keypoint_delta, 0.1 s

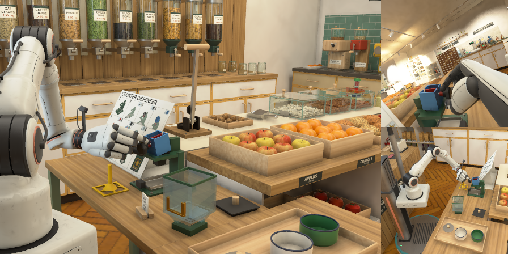R -150 353 1284, 91 32 27, 39 -40 -83, 6, tips -7 42 171, 26 75 174, 9 64 88, -14 61 79, -31 60 72. Base. Camera 515, 0 23 97, 100 -1 0

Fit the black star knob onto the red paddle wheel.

R500503499504495496499500505t518534491i503475488m500500500r499501500l500500500 B500500500
